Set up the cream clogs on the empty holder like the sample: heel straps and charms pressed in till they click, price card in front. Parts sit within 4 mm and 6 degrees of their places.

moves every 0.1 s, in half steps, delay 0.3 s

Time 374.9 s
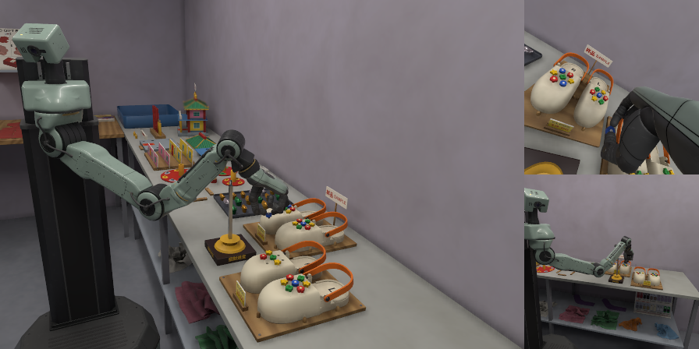C519 R510635523500600499599500516005t522538629i524570631m508553578r487551569e421633539

R499496506 B526500486
B512500494
hold
hold
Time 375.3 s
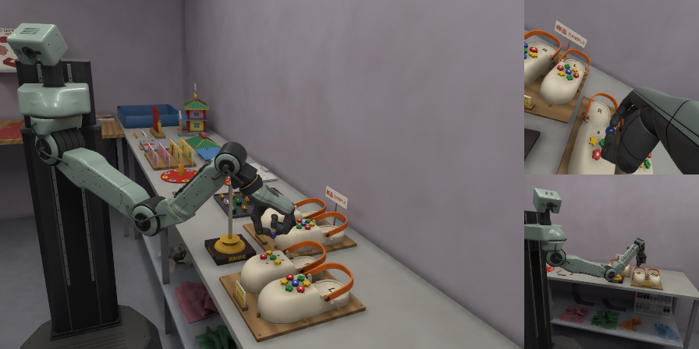C519 R512636496500600500599500511005t522538629i524570631m508553578r487551569e424633518

hold
hold
hold
hold
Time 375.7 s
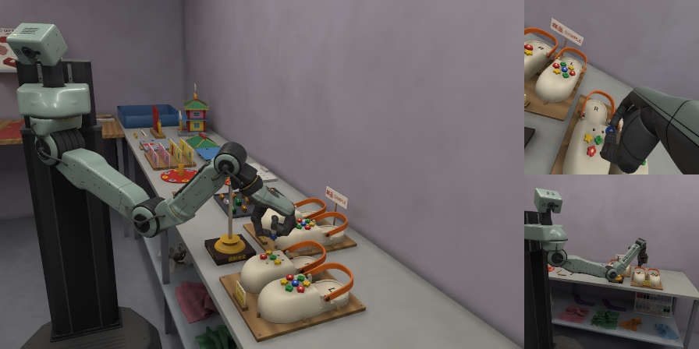C519 R512635496500600500599500510005t522538629i524570631m508553578r487551569e424633518

hold
hold
hold
R497506495500486500500
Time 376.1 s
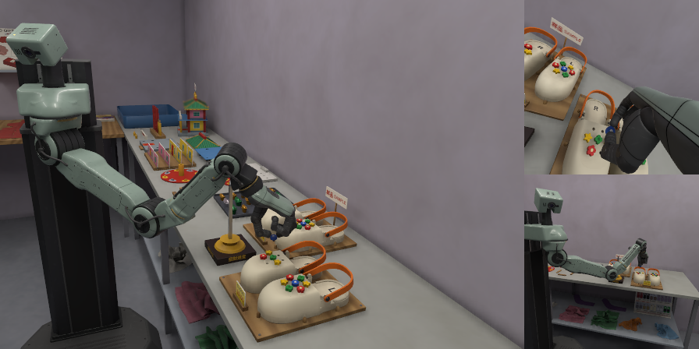C519 R512635496500600500599500510005t522538629i524570631m508553578r487551569e424633518

R494510491500472500500
R493514484500468500500
R491516486500464500500
R491516486500462500500
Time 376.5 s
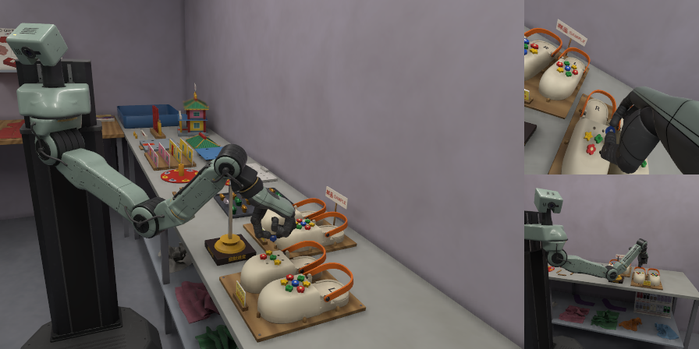C519 R512636495500600499598500521005t522538629i524570631m508553578r487551569e423632516

R493516486500464500500
R492520488502468500500
R492526488502472500500
R496530491500482500500
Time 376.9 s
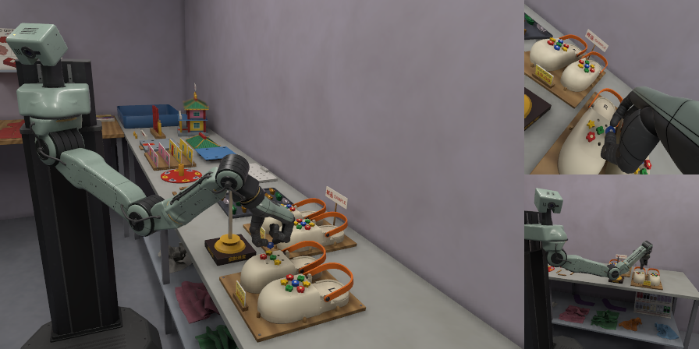C519 R510640491500600499588500547005t522538629i524570631m508553578r487551569e423628511

R498534498500492500500
R500524500
hold
hold
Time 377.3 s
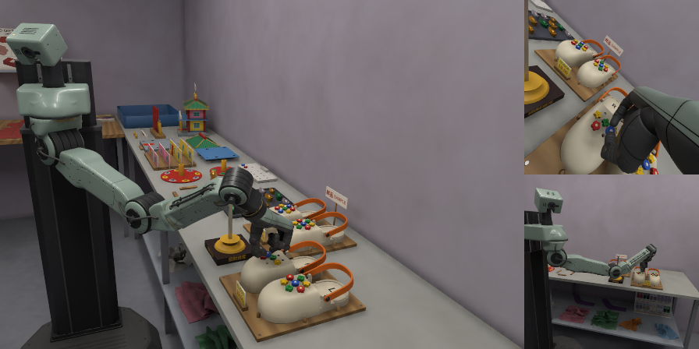C519 R509647490500600500580500560005t522538629i524570631m508553578r487551569e422626509

hold
hold
hold
R498500500
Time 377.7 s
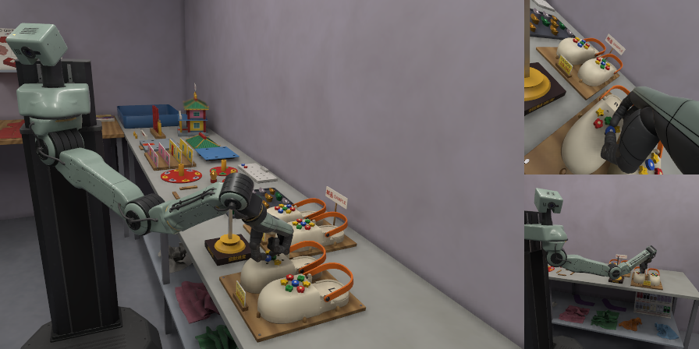C519 R509648490500600500580500560005t522538629i524570631m508553578r487551569e422627509

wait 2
R500500498
hold
R500500500
hold
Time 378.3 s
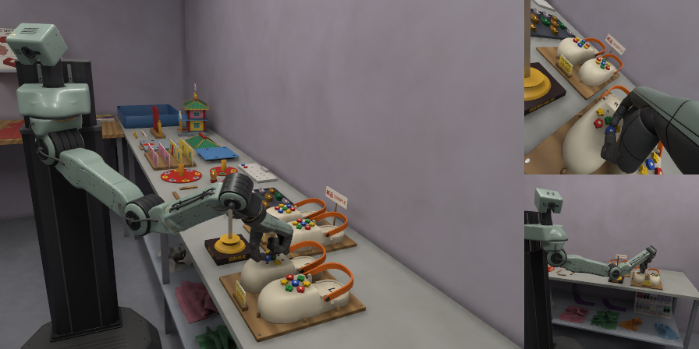C519 R509648489500600500580500560005t522538629i524570631m508553578r487551569e422627509

R500502502500498500500
R500508500
R500510500
hold
R500502500
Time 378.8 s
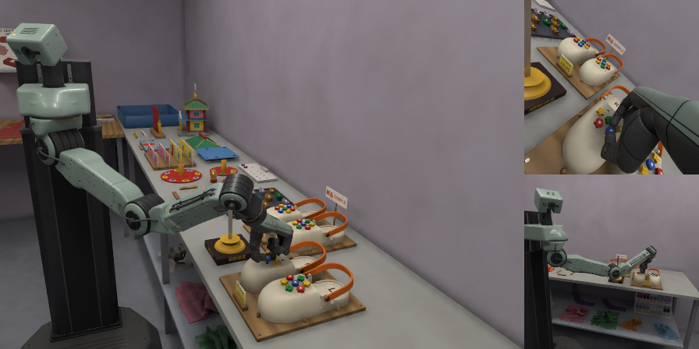C519 R509649490500600500580500561005t522538629i524570631m508553578r487551569e422627509

hold
hold
hold
hold
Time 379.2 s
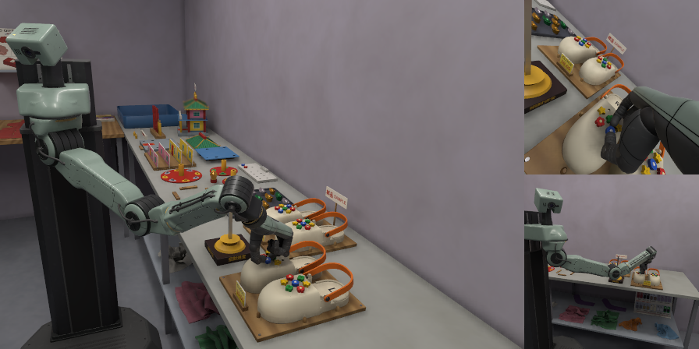C519 R509650490500600500580500561005t522538629i524570631m508553578r487551569e422628509

Rt499503498i500498499
Rt500501500i500499500
Rt500499500i500501500
hold
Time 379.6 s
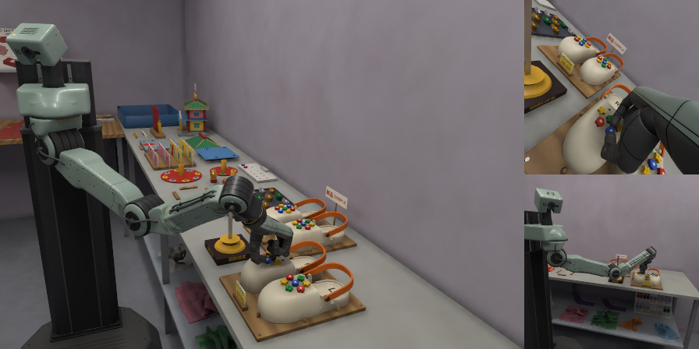C519 R509650490500600500580500561005t522538629i524570631m508553578r487551569e422628509

Rt501498500i500502500
Rt500498500
Rt500496500i499505500
Rt500498500i499505500
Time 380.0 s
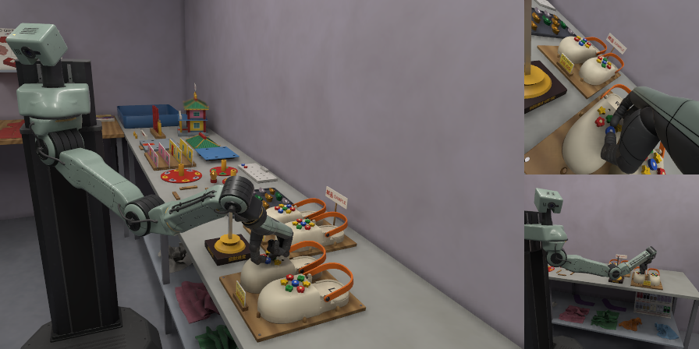C519 R509650490500600500580500561006t522537629i524571630m508553578r487551569e422628509

Rt500499500i499505500
Rt500501500
R500488500t500499500i499506500m500499504r500499504
R500458500i499506500m500500507r500499506
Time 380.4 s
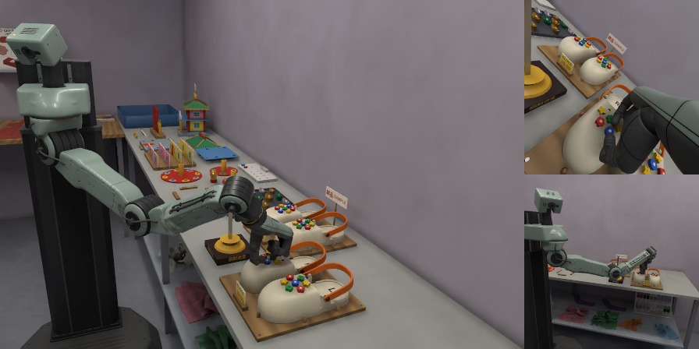C519 R509650490500600500580500561011t522534629i524576630m508553578r487551569e422628509

R498436500t500499500i500502500m500499508r500498508
R498434500i500499500m500500507r500499506
R500450500i500498500r500499504
R500476500
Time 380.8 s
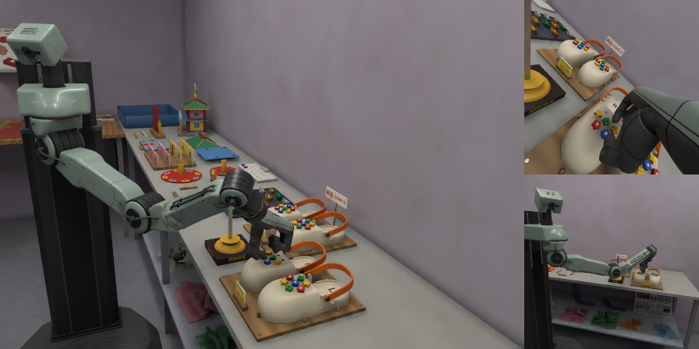C519 R509642489500600500580500561014t522533629i523581630m508553585r487550575e423623508

Rm499500501r500500501
Rr500500501
Rm500500501
B499500501
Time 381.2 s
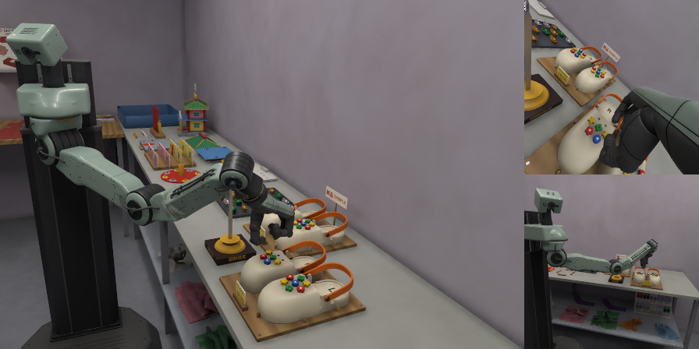C519 R509635489500600500580500561013t522533629i523580630m508552589r487549579e424619507

B493500504
B483500509
B473500515
B465499520
R499498506 B457499525
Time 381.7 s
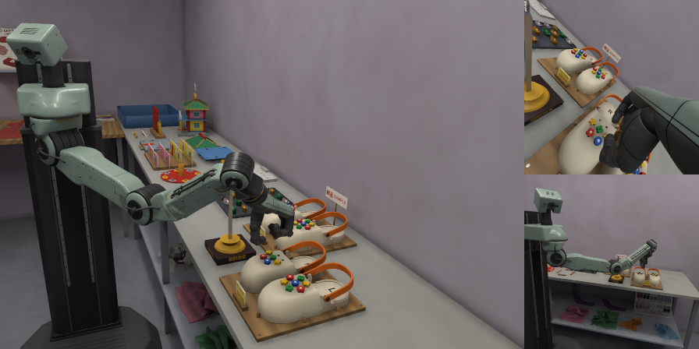C519 R508636494500600501579500561013t522533629i523580630m508553590r487549580e423619512

R501500504 B451499526
B446499528
B443498531
B442498532
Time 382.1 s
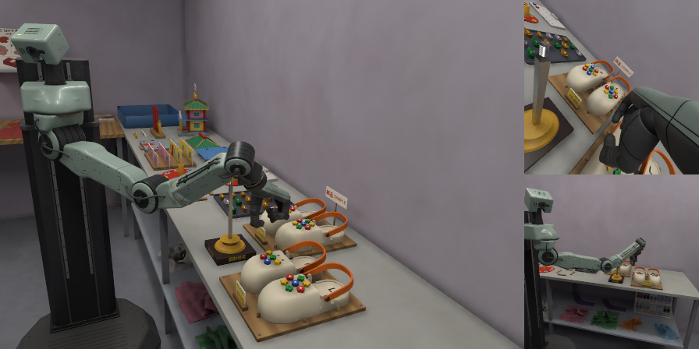C519 R507636524500600500574500567013t522533629i523580630m508553590r487549580e420619535

B442498530
B444498529
B448498527
B453499524
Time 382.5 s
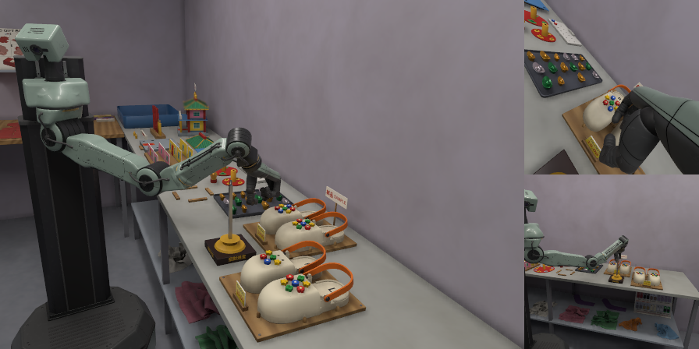C519 R500635566500600500567500574013t522533629i523580630m508553590r487549580e413619568

B459499520
B467499518
R501500496 B476499513
B486500507
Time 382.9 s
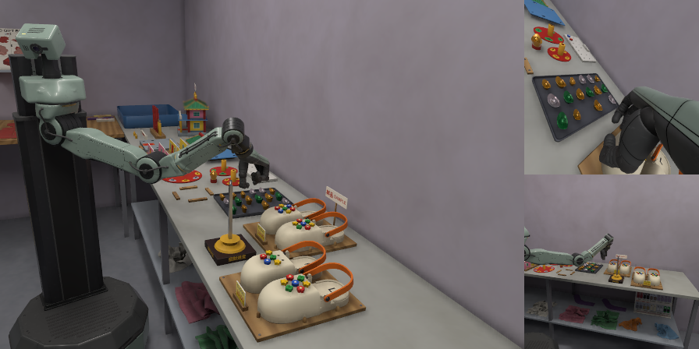C519 R492635598500600500561500579013t522533629i523580630m508553590r487549580e405619594

hold
hold
hold
hold
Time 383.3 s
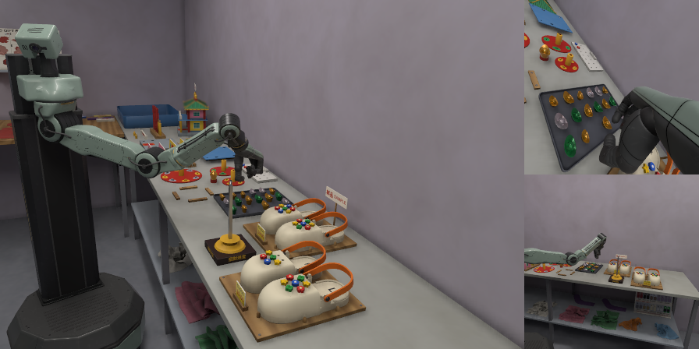C519 R488635609500600500559500581013t522533629i523580630m508553590r487549580e402619602

hold
hold
hold
R498502536500504500500
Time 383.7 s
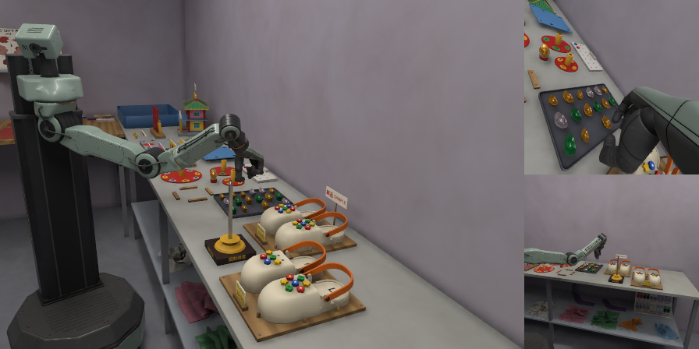C519 R489635609500600500559500581013t522533629i523580630m508553590r487549580e402619602

R496504575500508500500
R496508597500510500500
R497508602500510500500
R497508604500510500500
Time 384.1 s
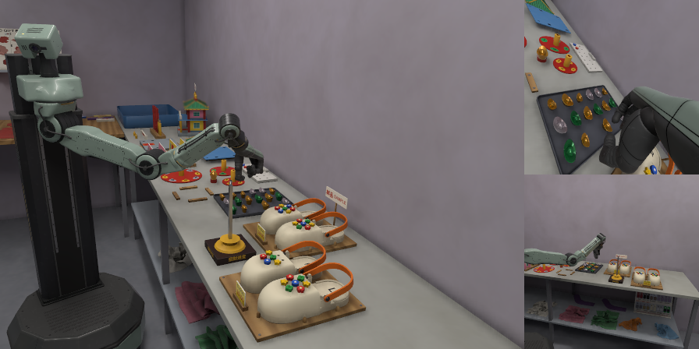C519 R488636617500600500562500579013t522533629i523580630m508553590r487549580e402623607

R497508604500510500500
R497508604500510500500
R497506604500510500500
R495508603500510500500
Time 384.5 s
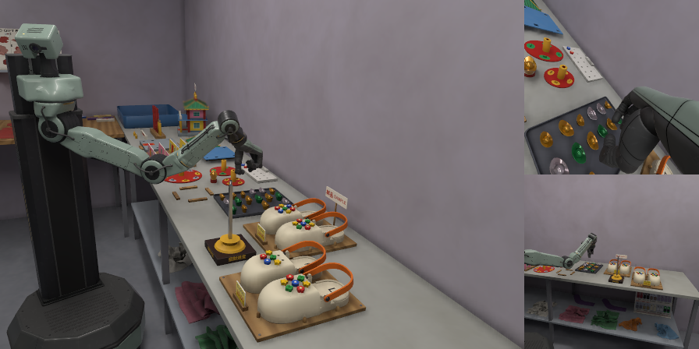C519 R488638640500600500568500573013t522533629i523580630m508553590r487549580e402631620

R495506601500512500500
R497506602500512500500
R497508604502510500500
R497508604502510500500
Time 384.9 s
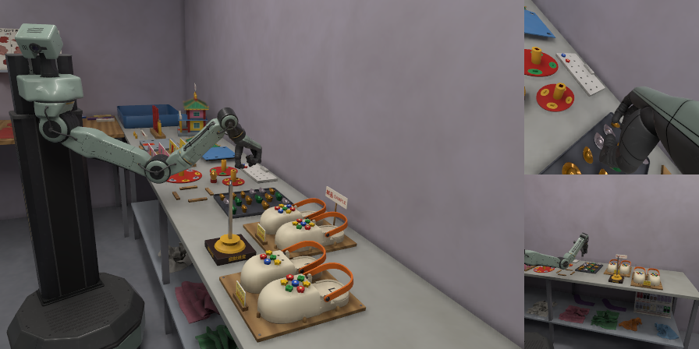C519 R487639663500600499574500567013t522533629i523580630m508553590r487549580e400635635

R495508601500510498500
R495506603500510498500
R495506603500510500500
R497506602500510500500
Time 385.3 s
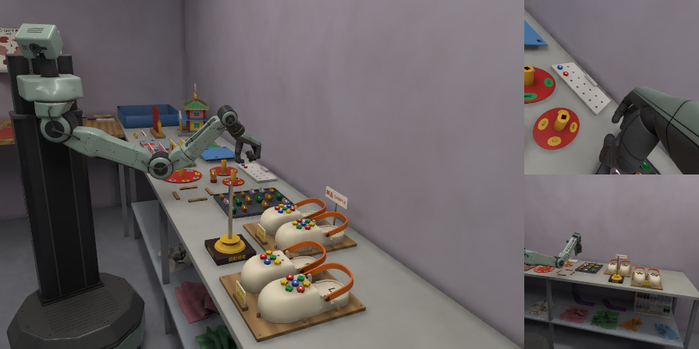C519 R486641686500600500579500561013t522533629i523580630m508553590r487549580e398635649

R497508602500510498500
R497506604500512498500
R497506604500512498500
R497506604500510498500
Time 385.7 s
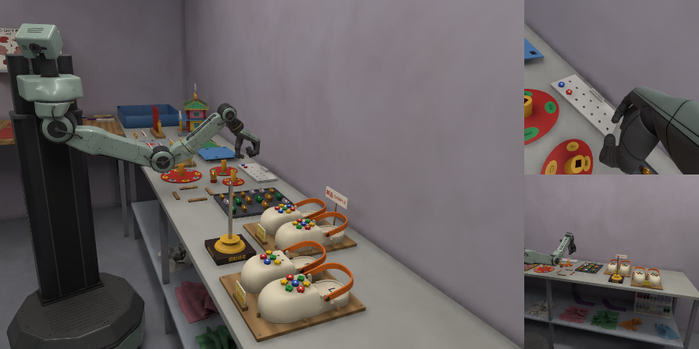C519 R485643709499600500584501554013t522533629i523580630m508553590r487549580e395632663

R495510601500510498500
R497526593500510498500
R497544583500508498500
R498562557500506498500
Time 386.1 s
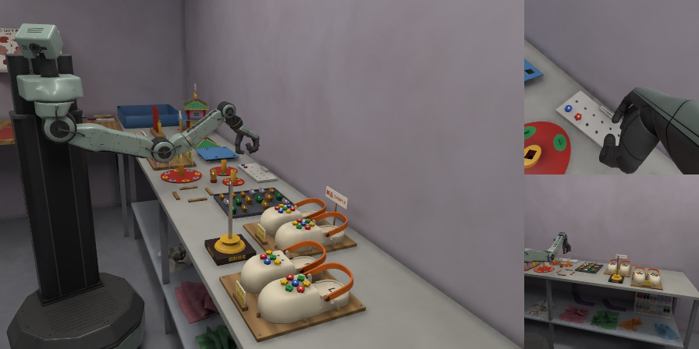C519 R484645732499600500588501547013t522533629i523580630m508553590r487549580e392624677

R500570531
R502560511502502498500
R502542502
R500524500
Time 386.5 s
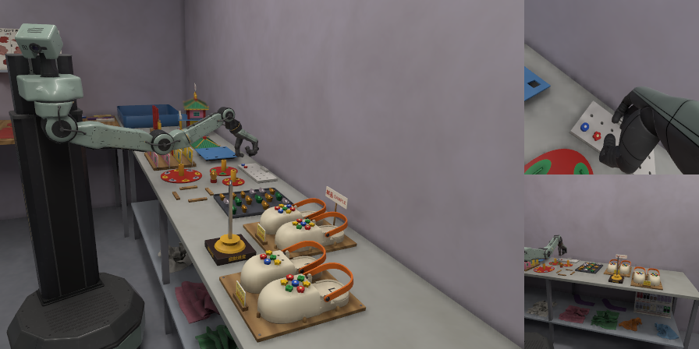C519 R483657746499600499590501543013t522533629i523580630m508553590r487549580e389622683

hold
hold
hold
hold
